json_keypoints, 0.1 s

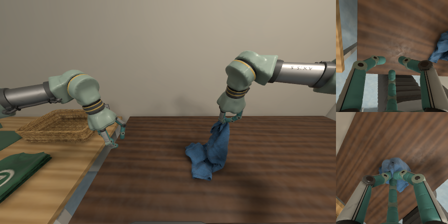R 536 -247 1049, 35 -14 -93, -93 -13 -33, 0, tips 0 -7 146, 9 5 142, -2 4 147. L 469 215 990, 7 -21 -98, 70 -69 20, 34, tips 0 25 147, 21 -13 147, -21 -13 147. Base. Head 0 28. Camera 117 0 1312, 88 0 -47, 0 -100 0
{"right": {"points": [494.6, -231.0, 1160.2, 545.6, -245.9, 1052.1, 526.9, -248.5, 1045.5], "thumb": [0.0, -7.3, 146.0], "index": [9.4, 4.9, 142.2], "middle": [-1.8, 4.0, 146.7]}, "left": {"points": [460.6, 240.1, 1107.2, 488.0, 196.7, 995.4, 450.3, 233.8, 984.8], "thumb": [0.0, 25.1, 146.6], "index": [21.4, -12.9, 146.5], "middle": [-21.4, -12.6, 146.9]}, "base": [0.0, 0.0, 0.000], "head": [0.000, 0.488]}

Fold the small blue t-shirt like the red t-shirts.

{"right": {"points": [498.1, -267.5, 1128.2, 564.5, -278.7, 1024.3, 507.7, -287.5, 1006.4], "thumb": [0.0, 23.0, 122.6], "index": [-20.0, -11.7, 117.0], "middle": [32.9, -19.4, 107.5]}, "left": {"points": [460.5, 240.0, 1107.2, 487.9, 196.7, 995.4, 450.3, 233.6, 984.8], "thumb": [0.0, 24.8, 146.9], "index": [21.2, -12.9, 146.5], "middle": [-21.3, -12.6, 146.9]}, "base": [0.0, -0.1, 0.000], "head": [0.000, 0.490]}
